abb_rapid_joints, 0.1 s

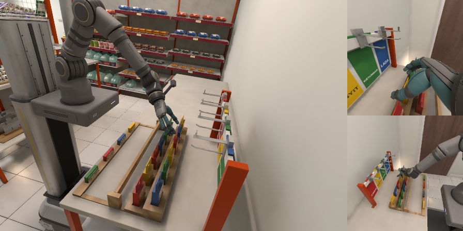R joints 15 26 16 114 79 -41 7, 570 -114 978, 71 0 -71, 0 -100 0, 60, tips 13 4 105, 18 76 105, 3 77 105. Torso joints 575. Base. Camera 650 -632 1313, -15 86 -48, 97 23 11
MoveAbsJ [15.3,26.2,15.5,114.5,79.0,-41.5,6.8], vmax, fine, tool0;
g_MoveTo 60.2;
Set_thumb [12.9,3.7,104.6];
Set_index [17.7,76.1,105.3];
Set_middle [3.4,76.8,105.2];
Set_torso [574.7];
Set_base [0.0,0.0,0.0];

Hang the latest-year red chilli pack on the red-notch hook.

MoveAbsJ [10.3,32.2,16.9,114.0,77.0,-47.6,13.7], vmax, fine, tool0;
g_MoveTo 61.5;
Set_thumb [12.9,2.2,104.1];
Set_index [17.8,76.5,104.8];
Set_middle [3.3,76.2,105.1];
Set_base [0.0,-0.1,0.0];
